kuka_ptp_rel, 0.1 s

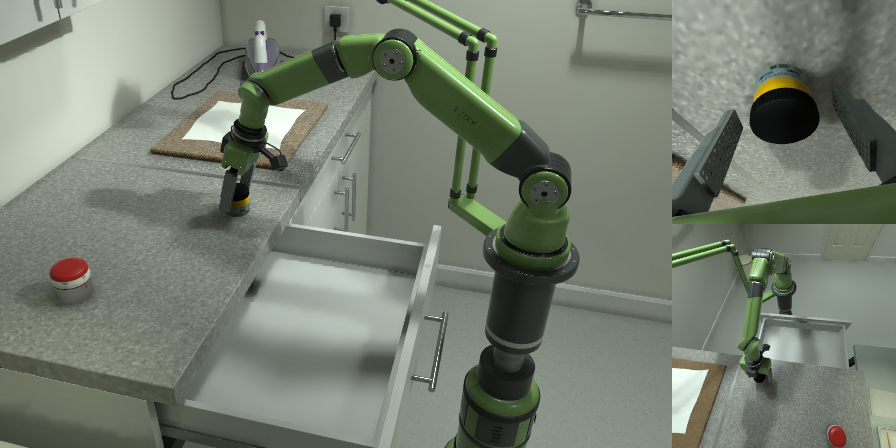R joints 47 50 67 -15 55 -14, 398 -432 189, 19 -20 -96, 74 67 0, 85. Camera 784 638 844, -42 -73 -54, -87 50 0

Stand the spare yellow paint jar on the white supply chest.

PTP_REL {A1 -0.01, A2 -2.68, A3 1.85, A4 -0.29, A5 0.96, A6 -0.28}
GRIP(90.6)
